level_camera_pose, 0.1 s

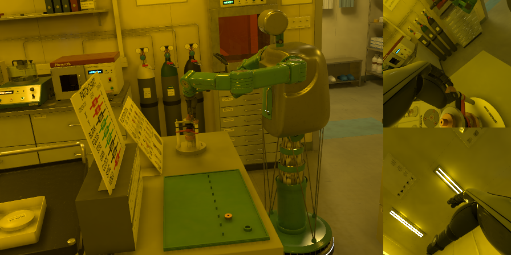R 89 354 2178, -93 -36 -6, 36 -93 2, 96, tips 15 -12 123, 21 106 124, 4 106 125. L -35 534 1832, 0 100 0, 14 0 -99, 13, tips 21 -33 123, 23 -62 125, 5 -61 124. Base. Camera 702, -2 31 95, 100 8 0
R522589795407464494536407502096t500500500i500500500m500500500 L491633708500600500514500401013t500500500i500500500m500500500 B500500500

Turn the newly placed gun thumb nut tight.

L491633708500600500501500400000t495470486i498516494m500512495
